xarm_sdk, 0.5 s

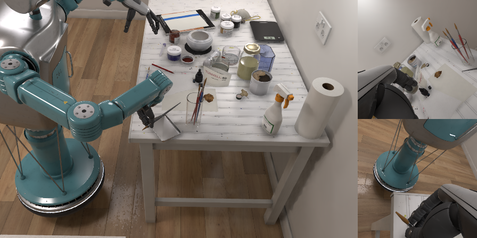R 525 -193 65, 22 -18 -96, -72 63 -28, 2, tips 15 35 124, 22 51 126, 4 53 125. L 483 90 304, 0 0 -100, -100 0 0, 96, tips 15 12 123, 21 -106 124, 4 -106 125. Camera 608 -1049 950, 3 71 -71, 100 0 3
right.set_servo_cartesian([525.2, -193.1, 65.5, -163.6, 0.2, -131.0])
right.set_gripper_position(17)
right.move_thumb(15.1, 35.2, 124.0)
right.move_index(21.7, 51.1, 125.6)
right.move_middle(4.0, 53.2, 124.7)
left.set_servo_cartesian([482.8, 90.0, 304.0, 180.0, 0.0, -90.0])
left.set_gripper_position(850)
left.move_thumb(15.2, 12.0, 123.1)
left.move_index(21.2, -105.7, 124.2)
left.move_middle(4.1, -106.2, 125.3)

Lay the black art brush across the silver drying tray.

right.set_servo_cartesian([525.0, -199.4, 46.8, -173.1, 0.2, -136.7])
right.set_gripper_position(0)
right.move_thumb(16.0, 41.4, 122.3)
right.move_index(20.3, 47.7, 124.3)
right.move_middle(4.1, 52.3, 124.3)
left.set_servo_cartesian([482.8, 90.0, 303.9, 180.0, 0.0, -90.0])
